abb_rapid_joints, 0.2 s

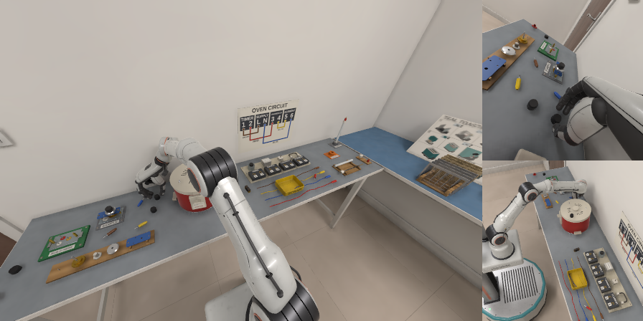R joints -16 43 70 23 64 -99, 702 321 37, -1 0 -100, 22 98 0, 33, tips 21 39 176, 34 93 178, 9 93 178, -14 57 94, -30 55 84. Torso joints 384. Camera 22 124 682, 73 -30 -61, -38 -92 0
MoveAbsJ [-16.2,42.9,70.4,22.9,64.4,-99.0], vmax, fine, tool0;
g_MoveTo 33.0;
Set_thumb [20.9,39.1,176.2];
Set_index [33.9,93.4,178.1];
Set_middle [8.7,93.4,177.7];
Set_ring [-13.9,56.8,93.8];
Set_little [-30.0,55.4,84.3];
Set_torso [384.4];

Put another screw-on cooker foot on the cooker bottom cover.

MoveAbsJ [-16.4,43.2,71.3,23.8,63.1,-99.9], vmax, fine, tool0;
Set_thumb [20.6,38.8,176.3];
Set_index [33.7,93.0,178.1];
Set_middle [8.8,94.2,177.9];
Set_ring [-14.0,57.3,93.7];
Set_little [-30.3,55.8,84.1];
